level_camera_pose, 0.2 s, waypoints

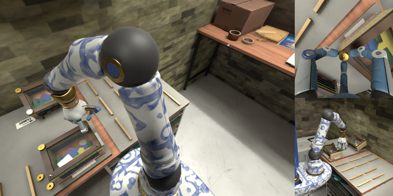R -277 563 322, 1 100 0, -56 0 -83, 31, tips 0 -24 133, 21 12 133, -20 12 133. Base. Camera 663, 0 77 64, 100 0 0
R431641330501600500444500417031t500500500i500500500m500500500 B500500500

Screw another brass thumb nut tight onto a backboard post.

R431641330500600500486500401031i499500500
